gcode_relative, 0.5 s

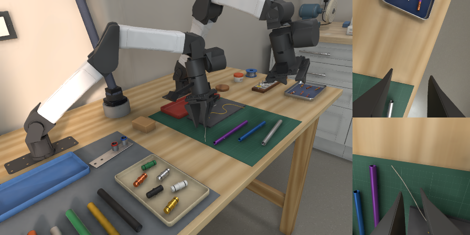R 347 90 32, 29 -4 -96, -92 -28 -26, 27. L 492 402 110, 18 30 -94, 96 14 23, 55. Camera 801 -412 417, -66 59 -47, 69 72 -7

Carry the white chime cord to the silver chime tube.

T1 G91 G1 X-6.8 Y6.8 Z-2.2 A-6.8 B2.3 C28.0 S26.7
